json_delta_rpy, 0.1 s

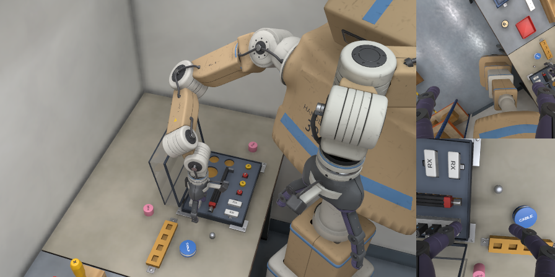R 237 -330 102, 0 1 -100, 83 55 1, 66, tips 0 -42 146, 0 41 147. L 378 143 666, 2 0 -100, 0 -100 0, 126, tips 0 75 146, 0 -74 147. Base. Camera 766 337 1275, -46 -53 -71, -75 66 -1

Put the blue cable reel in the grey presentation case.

{"right": {"position": {"x": 14.5, "y": 6.6, "z": 0.1}, "rotation": {"roll": 0.3, "pitch": 0.2, "yaw": 7.1}}}
